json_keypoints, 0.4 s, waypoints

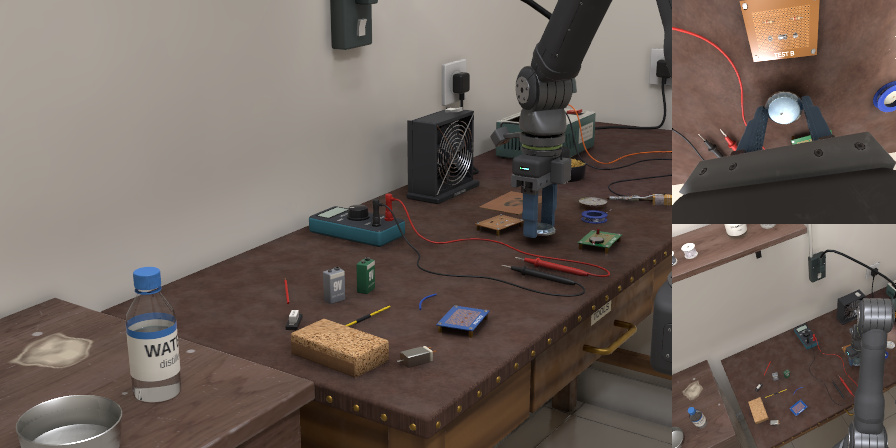R 417 -255 787, 0 0 -100, 0 -100 0, 50. Camera -313 1207 1313, 59 -75 -31, -79 -61 -3
{"arm": {"points": [416.5, -254.7, 906.9, 416.7, -219.6, 786.9, 416.7, -289.9, 787.0]}}

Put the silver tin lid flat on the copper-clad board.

{"arm": {"points": [416.4, -254.5, 917.8, 416.4, -221.0, 797.8, 416.4, -288.0, 797.8]}}
